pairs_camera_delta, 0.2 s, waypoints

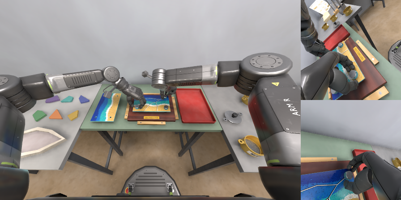R 92 -27 634, -1 66 75, 63 -58 52, 31, tips 15 24 124, 24 70 126, 6 70 125, -10 40 66, -22 39 59. L -80 33 580, -1 66 75, -100 -8 6, 31, tips 15 -24 124, 24 -70 126, 6 -70 125, -10 -40 66, -21 -39 60. Base. Head 0 46. Camera 525, 0 -66 -75

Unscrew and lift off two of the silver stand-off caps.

R: position x=+0 y=+1 z=+0 rotation rx=-0.1 ry=+11.0 rz=+11.6 grip=+1 thumb thumb_x=+0 thumb_y=-1 thumb_z=+0 index index_x=+0 index_y=+0 index_z=+0 middle middle_x=+0 middle_y=+0 middle_z=+0 ring ring_x=+0 ring_y=+0 ring_z=+0 little little_x=+1 little_y=+0 little_z=-1 | L: position x=+2 y=-1 z=+0 rotation rx=-0.1 ry=+11.4 rz=+12.0 grip=+1 thumb thumb_x=-1 thumb_y=+0 thumb_z=+0 middle middle_x=+0 middle_y=+0 middle_z=+0 little little_x=+1 little_y=+0 little_z=+0 | base forward=+0 left=+0 turn_left=+0.0
